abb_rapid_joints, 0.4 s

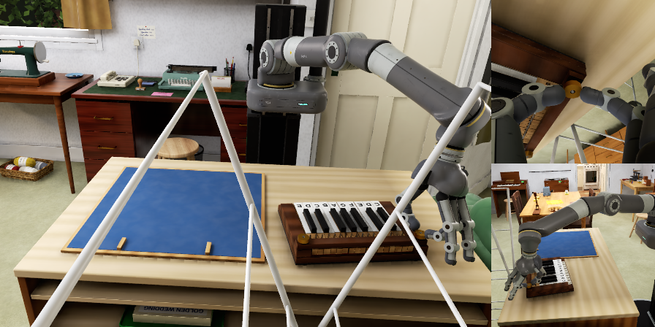R joints -27 73 1 32 -37 85 -25, 787 315 67, 15 -14 -98, 85 53 6, 18, tips 0 -22 158, 30 98 175, 0 19 160, -30 95 176. Torso joints 787. Base. Camera 1553 -66 570, -91 -3 -42, -4 100 3
MoveAbsJ [-27.1,72.5,0.9,32.4,-37.4,84.7,-25.1], vmax, fine, tool0;
g_MoveTo 17.7;
Set_thumb [0.0,-22.0,158.0];
Set_index [30.3,98.3,175.2];
Set_middle [0.0,18.9,160.5];
Set_ring [-30.3,94.9,176.0];
Set_torso [786.7];
Set_base [0.0,0.0,0.0];

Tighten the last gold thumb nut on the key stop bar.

MoveAbsJ [-27.3,73.1,0.6,31.5,-37.5,85.4,-24.4], vmax, fine, tool0;
g_MoveTo 16.7;
Set_thumb [0.0,-23.0,157.9];
Set_index [30.3,97.9,175.4];
Set_middle [0.0,20.0,160.5];
Set_ring [-30.3,94.8,176.1];
Set_base [-0.1,0.0,0.0];
